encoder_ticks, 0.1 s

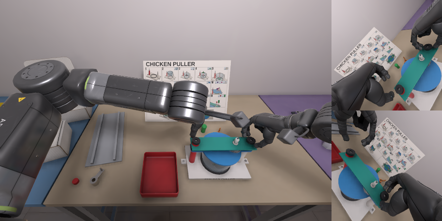R joints 92 79 -89 128 -107 56 -151, 409 -267 152, 5 3 -100, 91 42 6, 31, tips 15 24 124, 24 70 125, 6 70 125, -10 42 63, -22 39 57. L joints 100 14 -88 115 59 -86 85, 405 -66 192, 5 -1 -100, -96 29 -5, 37, tips 15 -21 124, 24 -72 125, 6 -73 126, -10 -40 66, -21 -39 59. Torso joints 328. Base. Camera 85 4 548, 75 6 -66, 8 -100 0
3099,2950,1039,3505,835,2681,335,31,15,24,124,24,70,125,6,70,125,-10,42,63,-22,39,57,3183,2209,1042,3351,2722,1069,3015,37,15,-21,124,24,-72,125,6,-73,126,-10,-40,66,-21,-39,59,328,0,0,2048

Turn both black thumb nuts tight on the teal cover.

3101,2948,1040,3506,836,2684,337,31,15,24,124,24,71,125,6,70,125,-10,42,64,-22,39,59,3162,2178,1013,3363,2685,1056,3081,37,15,-21,124,24,-72,125,6,-73,125,-10,-40,66,-21,-39,59,327,0,0,2048
